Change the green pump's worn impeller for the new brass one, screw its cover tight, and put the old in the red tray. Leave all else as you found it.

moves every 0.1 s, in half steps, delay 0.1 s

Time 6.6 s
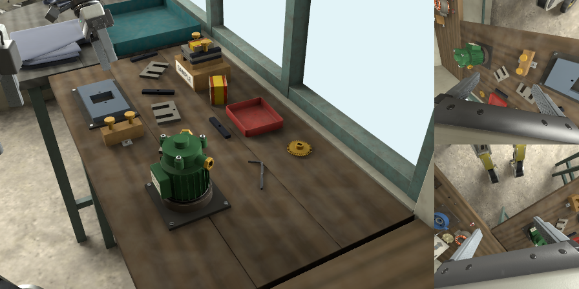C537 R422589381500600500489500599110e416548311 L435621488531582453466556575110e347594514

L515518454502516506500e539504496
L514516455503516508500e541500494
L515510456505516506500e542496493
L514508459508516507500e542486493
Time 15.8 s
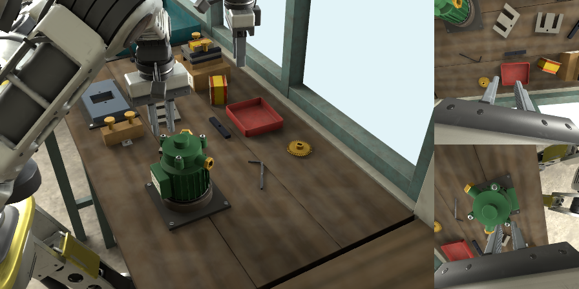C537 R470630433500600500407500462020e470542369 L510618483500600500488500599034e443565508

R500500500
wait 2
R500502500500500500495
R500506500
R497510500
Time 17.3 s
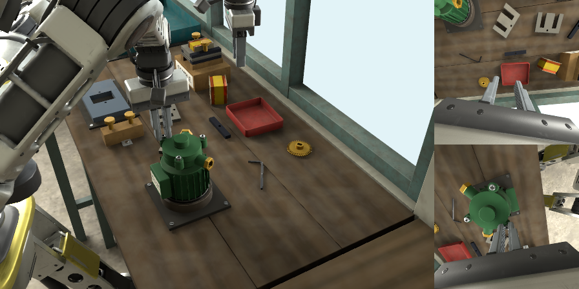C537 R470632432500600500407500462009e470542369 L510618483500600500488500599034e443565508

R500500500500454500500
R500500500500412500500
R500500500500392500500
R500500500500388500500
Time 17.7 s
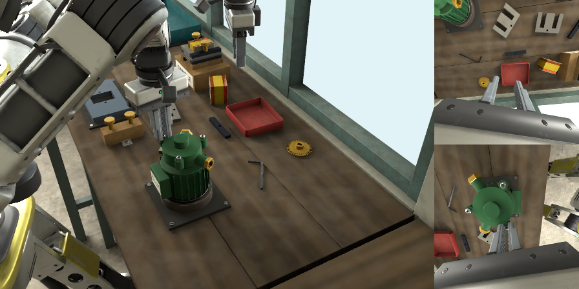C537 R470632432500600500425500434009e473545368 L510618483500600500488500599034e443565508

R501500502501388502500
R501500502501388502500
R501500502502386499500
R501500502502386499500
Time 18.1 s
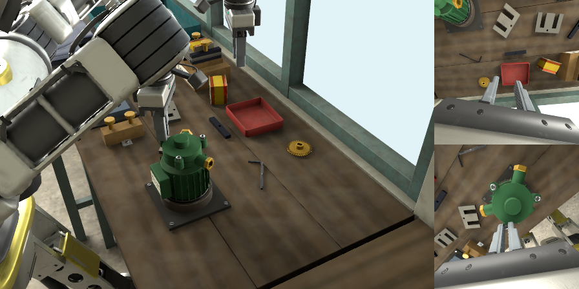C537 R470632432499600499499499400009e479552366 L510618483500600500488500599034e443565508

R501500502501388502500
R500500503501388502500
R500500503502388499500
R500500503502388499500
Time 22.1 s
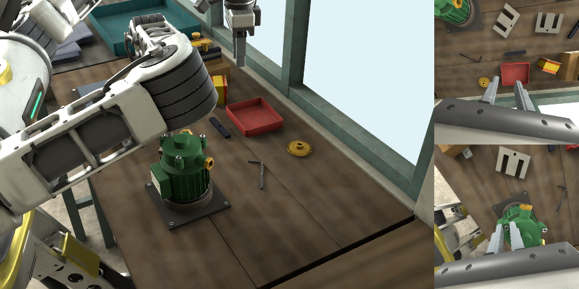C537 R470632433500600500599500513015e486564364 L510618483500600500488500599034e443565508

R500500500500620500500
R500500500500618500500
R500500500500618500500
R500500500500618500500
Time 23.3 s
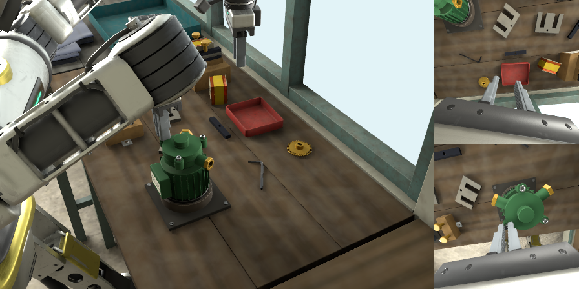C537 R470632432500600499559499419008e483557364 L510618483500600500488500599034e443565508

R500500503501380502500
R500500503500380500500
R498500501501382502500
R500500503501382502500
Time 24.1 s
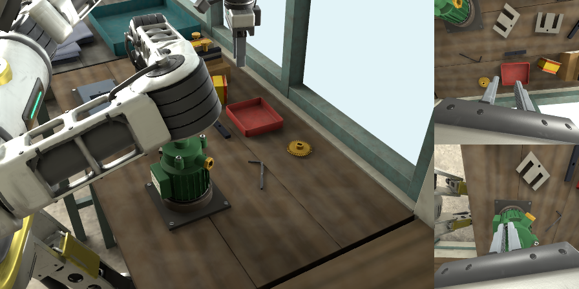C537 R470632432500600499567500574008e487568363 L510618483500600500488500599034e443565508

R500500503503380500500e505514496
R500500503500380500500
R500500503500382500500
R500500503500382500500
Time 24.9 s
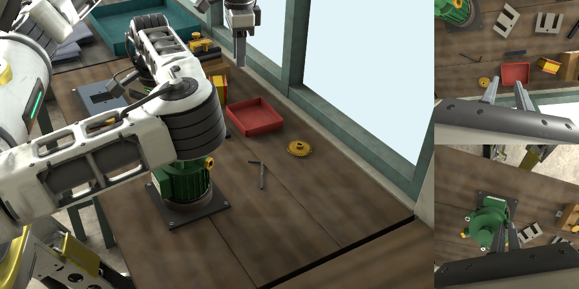C537 R470632432500600500414500550008e489575363 L510618483500600500488500599034e443565508

R500500503500430500500
R500500503500474500500
hold
hold
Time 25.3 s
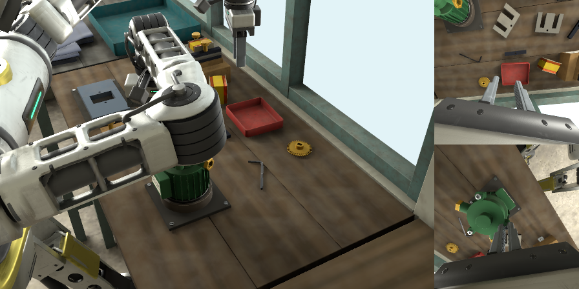C537 R470632432500600499400500499008e489577363 L510618483500600500488500599034e443565508

R500500503501550502510
R500500503501600502507
R500500500500618500500
R500500500500618500500e497482500
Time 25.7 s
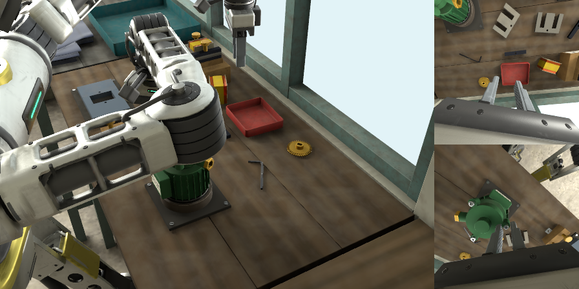C537 R470632433500600500406500534015e489576363 L510618483500600500488500599034e443565508

R500500500500620500500
R502500499500620500500
R499500498500618500500
R500500500500618500500
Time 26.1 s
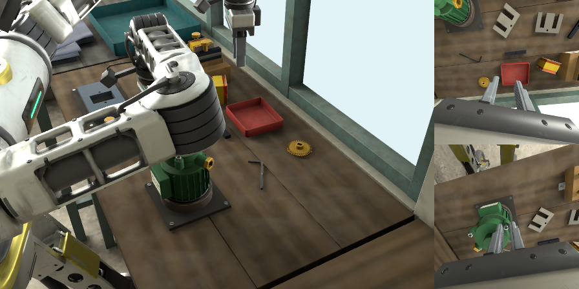C537 R470632433500600500467500595015e488573363 L510618483500600500488500599034e443565508

R500500500500618500500
R500500500500620500500
R500500500500620500500e491472502
R500500500500618500500
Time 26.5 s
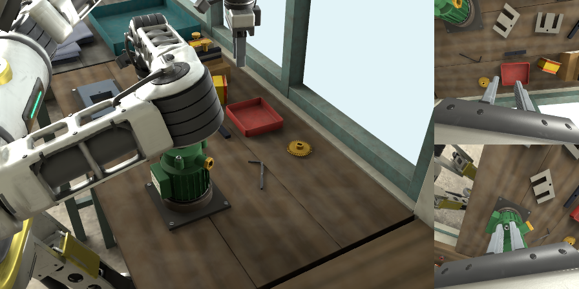C537 R470632432500600500553500585015e488569363 L510618483500600500488500599034e443565508

R500498500500618500500
R500500500500618500500
R500500500500618500500
R500500500500620500500
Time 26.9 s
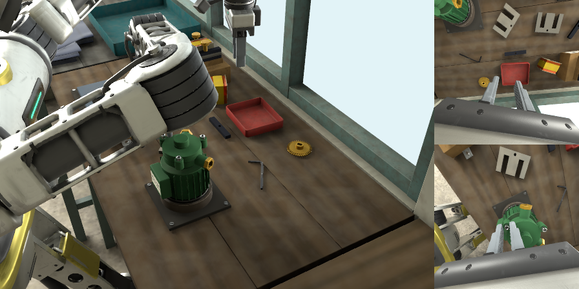C537 R470632432500600500599500513015e486564363 L510618483500600500488500599034e443565508

R500500500500620500500
R500500500500618500500
R500498500500618500500
R500500500500618500500
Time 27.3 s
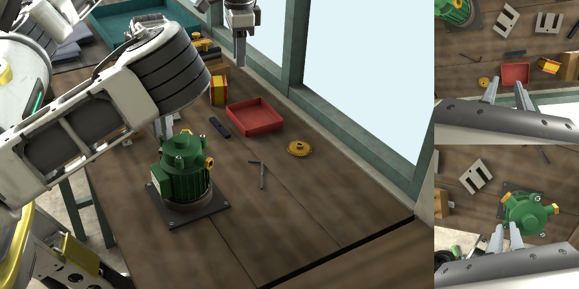C537 R470632432500600500573500431015e483559364 L510618483500600500488500599034e443565508

R500500500500618500500
R500500500500602500485e479468508
R500500500500522500500
R500500500500432500500
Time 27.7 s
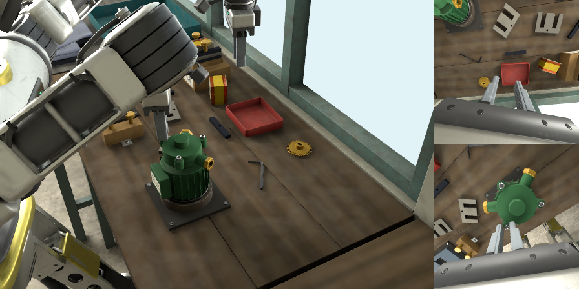C537 R470632432500600500497500400011e480552365 L510618483500600500488500599034e443565508

R500500503500388500500
R500500503500380500500
R500500503501380502500
R500500503501380502500
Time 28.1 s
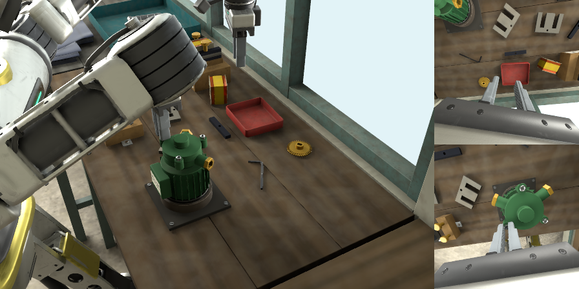C537 R470632432500600500559499419009e482557364 L510618483500600500488500599034e443565508

R500500503501380502500
R500500503501380502500
R500500503503380500500
R500500503503380500500
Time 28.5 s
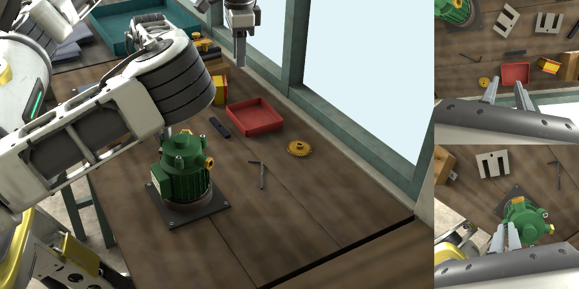C537 R470632432500600499600500495009e485563364 L510618483500600500488500599034e443565508

R500500503500380500500
R500500503500380500500
R500500503501380502500
R500500503501380502500e504514499
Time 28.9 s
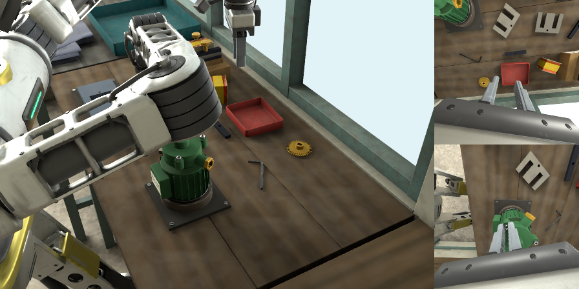C537 R470632432500600499567500574009e487568363 L510618483500600500488500599034e443565508

R500498503501380502500
R500498503500380500500
R500498503500380500500
R500498503501380502500
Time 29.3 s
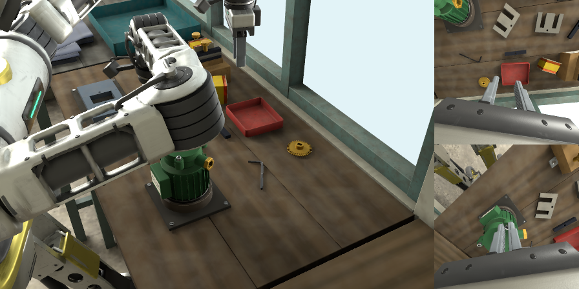C537 R470632432500600499485501599009e488572363 L510618483500600500488500599034e443564508

R500498503501380502500
R500498503503380500500
R500498503502380499500
R500498503500388500500
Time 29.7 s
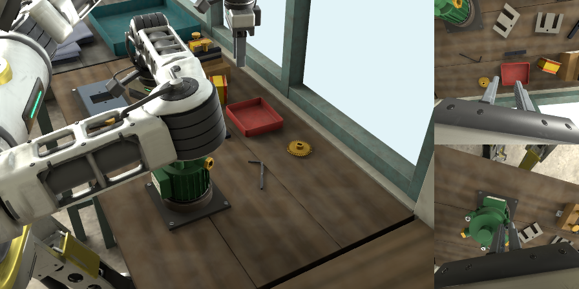C537 R470632432500600500414500551009e489575363 L510618483500600500488500599034e443564508

R498498501500430500500
R500498503502474499500
hold
hold
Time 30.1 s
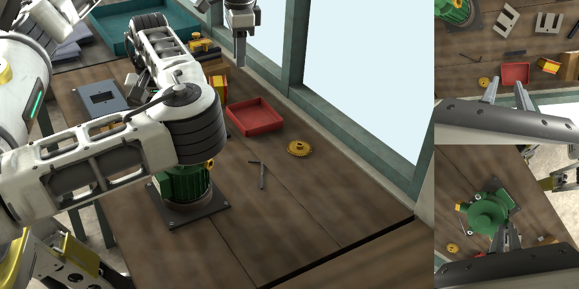C537 R470632432500600500400500500009e489577363 L510618483500600500488500599034e443564508

R500500503501548502510
R498500501501598502506
R500500500500618500500
R500500500500620500500
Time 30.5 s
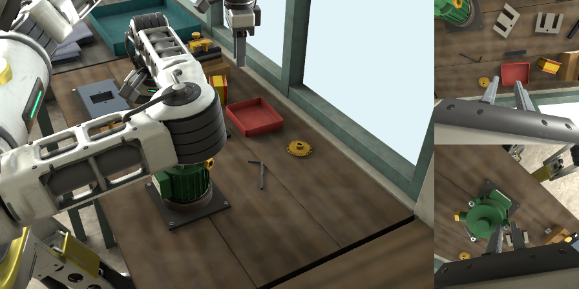C537 R469632433500600500406500534015e489576363 L510618483500600500488500599034e443564508

R500500500500620500500e496480501
R500500500500620500500
R500498500500618500500
R500498500500618500500
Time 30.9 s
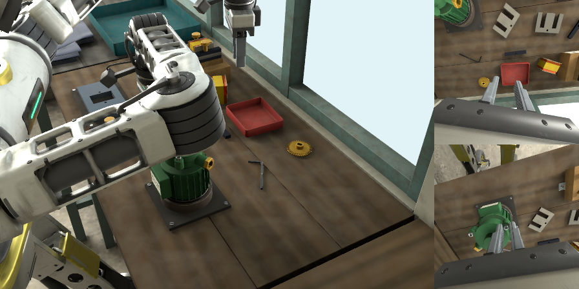C537 R470632433500600500467500595015e488573363 L510618483500600500488500599034e443565508

R500500500500618500500
R500502500500620500500
R500500500500620500500
R500500500500618500500
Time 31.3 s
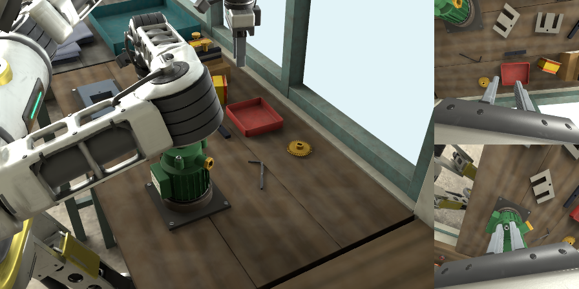C537 R470632432500600500553500585015e487569363 L510618483500600500488500599034e443565508

R500500500500618500500e491474502
R500500500500618500500
R502500499500618500500
R500500500500620500500
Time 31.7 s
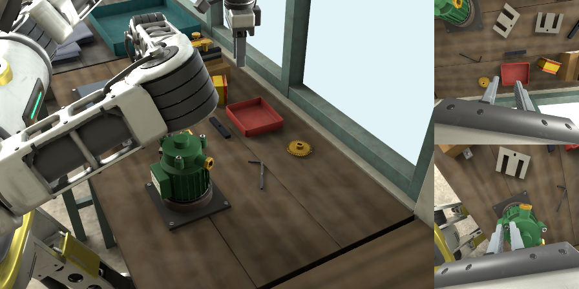C537 R470632432500600500599500513015e486564363 L510618483500600500488500599034e443565508

R500500500500620500500
R500498500500618500500
R500500500500618500500
R500500500500618500500
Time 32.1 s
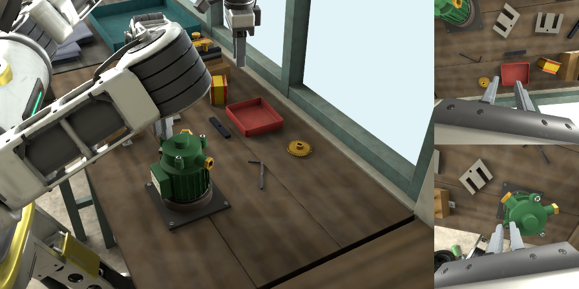C537 R470632432500600500573500431015e484559364 L510618483500600500488500599034e443565508

R500500500500618500500e479464508
R500500500500602500485
R500500500500522500500
R500500500500432500500
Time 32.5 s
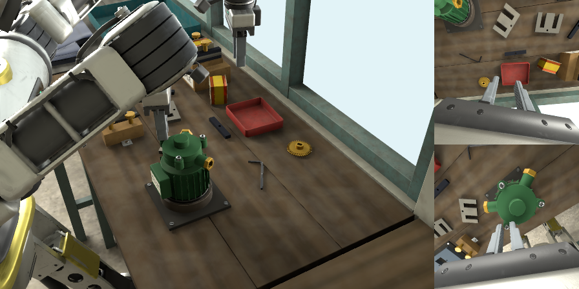C537 R470632432500600500497500400011e480552365 L510618483500600500488500599034e443564508

R500498503500388500500
R500498503500380500500
R500498503500380500500
R500498503501380502500
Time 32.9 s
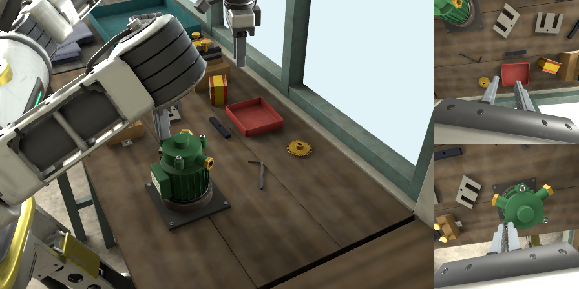C537 R470632432500600499559499419008e483558364 L510618483500600500488500599034e443565508

R500498503501380502500
R500498503501382502500
R500498503503382500500
R500498503503380500500
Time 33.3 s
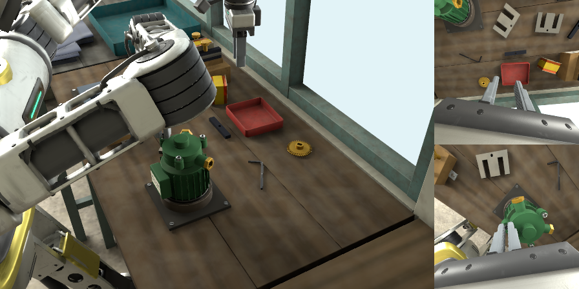C537 R470632432500600499600500495008e486564364 L510618483500600500488500599034e443565508

R500498503501380502500
R500498503500380500500
R500498503500380500500
R500498503501380502500
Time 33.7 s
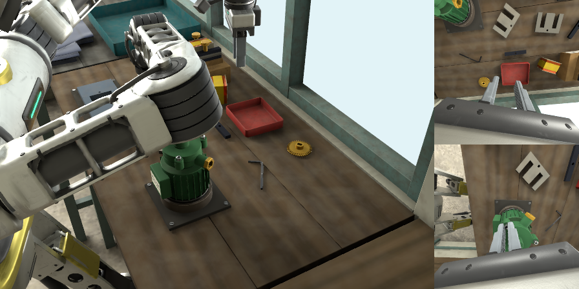C537 R470632432500600499567500574008e487569363 L510618483500600500488500599034e443565508

R500498503501380502500e503512498
R500498503501380502500
R500498503500380500500
R500498503502380499500
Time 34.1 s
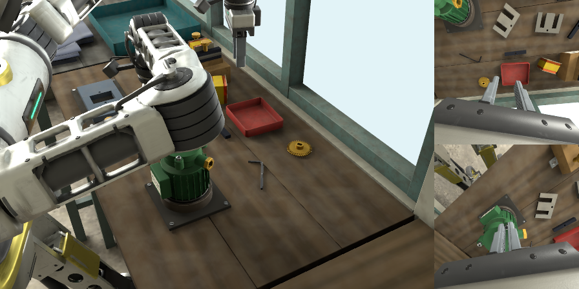C537 R470632432500600499484501599008e488572363 L510618483500600500488500599034e443565508

R500498503503380500500
R498498501501382502500
R498498501500382500500
R498498501500388500500
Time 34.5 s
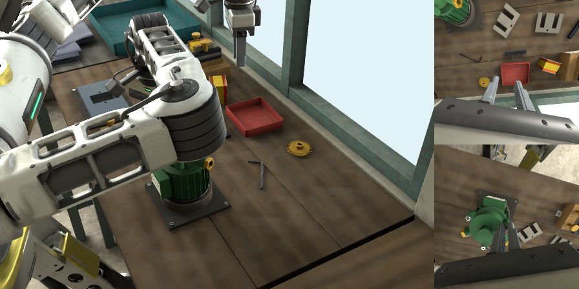C537 R470632432500600500414500551008e489576363 L510618483500600500488500599034e443565508

R500498503500430500500
R500498503500474500500
hold
hold
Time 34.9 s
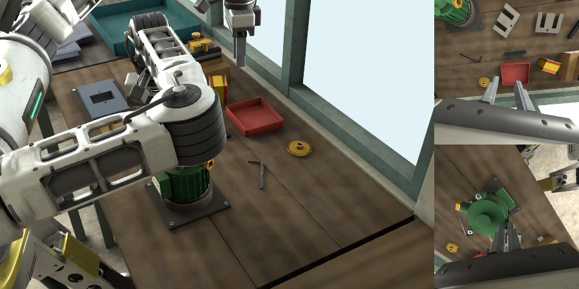C537 R470632432500600500400500499008e489577363 L510618483500600500488500599034e443565508

R498498501502550499510
R498498501502600499507
R502500499500620500500
R502502499501620502500
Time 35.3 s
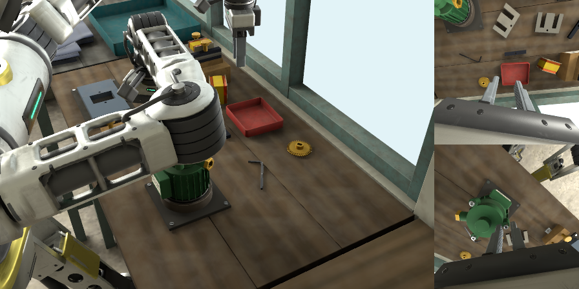C537 R469631433501600500406501534015e489576363 L510618483500600500488500599034e443565508

R500502500501618502500e497482500
R500500500500618500500
R500500500500620500500
R500500500500620500500
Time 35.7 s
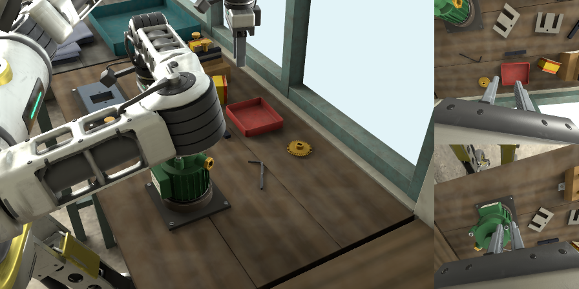C537 R470631432500600500467500594015e488573363 L510618483500600500488500599034e443565508

R500500500500618500500
R500500500500618500500
R500500500500618500500
R500500500500618500500
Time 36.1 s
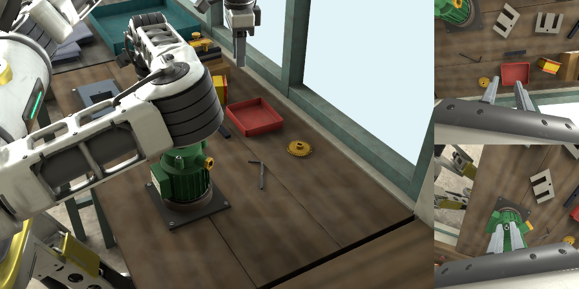C537 R470632432500600500552500585015e488569363 L510618483500600500488500599034e443565508

R500500500500620500500
R500500500500620500500e491474502
R500500500500618500500
R500500500500618500500
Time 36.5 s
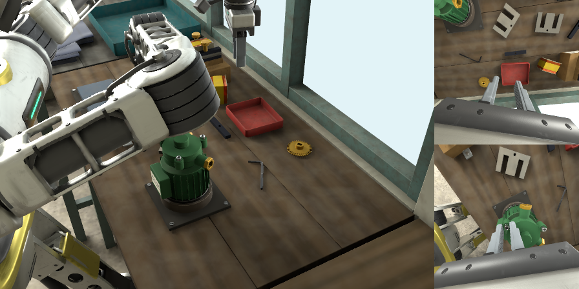C537 R470632432500600499599500513015e486565363 L510618483500600500488500599034e443565508

R500500500500618500500
R500500500502618499500
R500500500500620500500
R500500500500620500500
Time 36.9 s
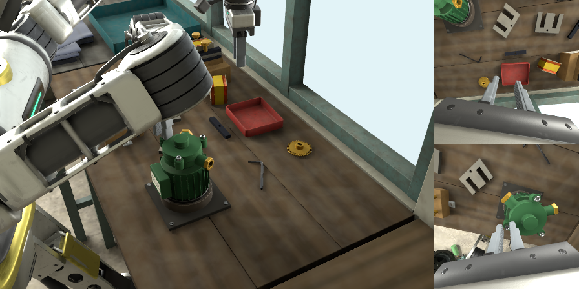C537 R470632432500600500573500432015e484560364 L510618483500600500488500599034e443565508

R500500500500618500500e480466507
R500500500500602500485
R500500500500520500500
R500500503500432500500
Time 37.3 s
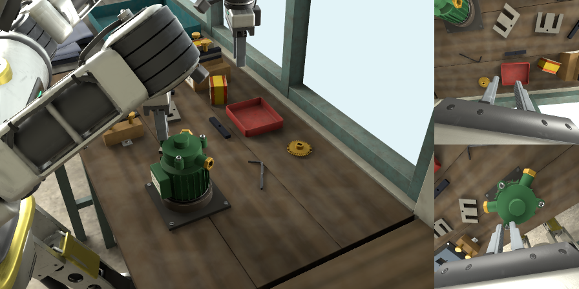C537 R470632432500600500497500400009e480553365 L510618483500600500488500599034e443564508

R500500503500390500500
R500500503500380500500
R500500503501378502500
R500500503501380502500
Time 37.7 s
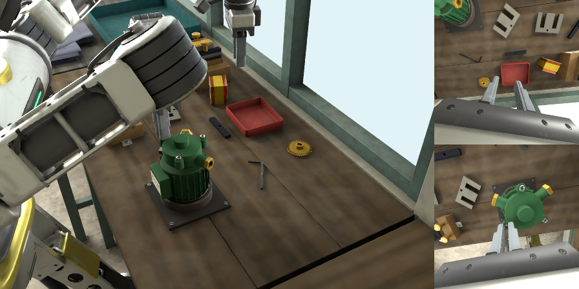C537 R470632432500600499559499419009e483558364 L510618483500600500488500599034e443565508

R500500503501380502500
R500500503501378502500
R500500503503380500500
R500500503503380500500
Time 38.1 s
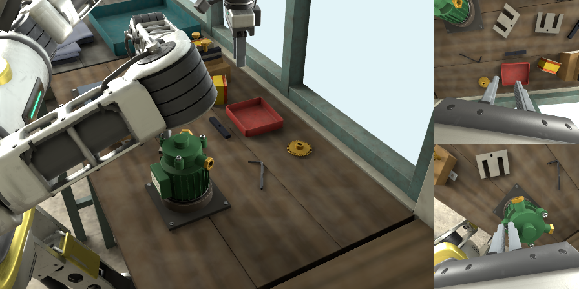C537 R470632432500600499600500495009e486564364 L510618483500600500488500599034e443564508

R500500503500380500500
R500500503500380500500
R500500503501378502500
R500500503501378502500
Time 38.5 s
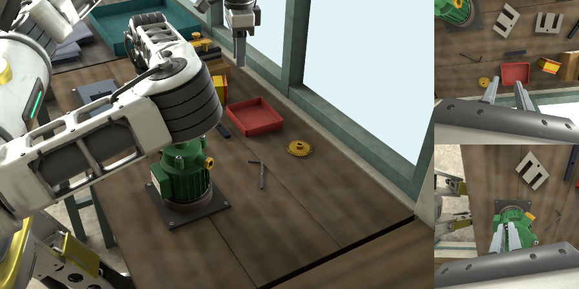C537 R470632432501600499568500574009e487569363 L510618483500600500488500599034e443564508

R500500503500380500500e503514500
R500500503500380500500
R500500503501380502500
R500500503501380502500
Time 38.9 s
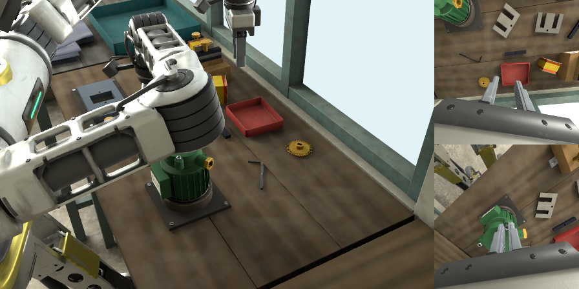C537 R470631432500600499485501599009e488573363 L510618483500600500488500599034e443565508

R500500503500380500500
R500500503502380499500
R500500503501380502500
R500500503501386502500
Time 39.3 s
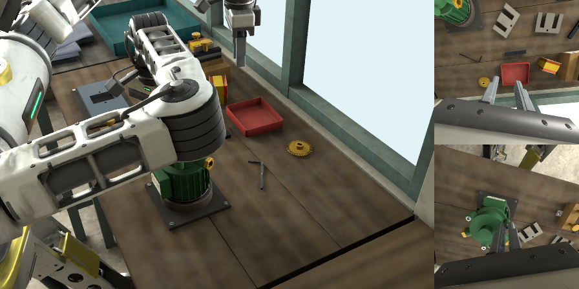C537 R470631432500600500414500551009e489576363 L510618483500600500488500599034e443565508

R500500503500428500500
R500500503502474499500
hold
hold
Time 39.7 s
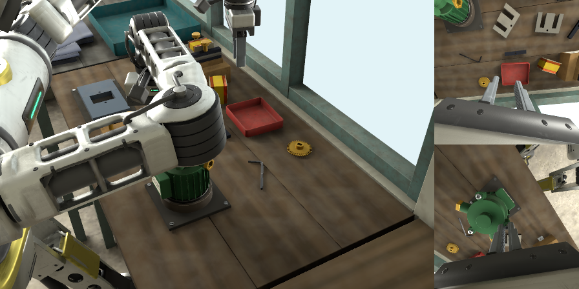C537 R470631432500600499400500500009e489577363 L510618483500600500488500599034e443565508

R500500503500548500510
R500500503500598500506
R500500500500618500500e497482500
R502500499500618500500
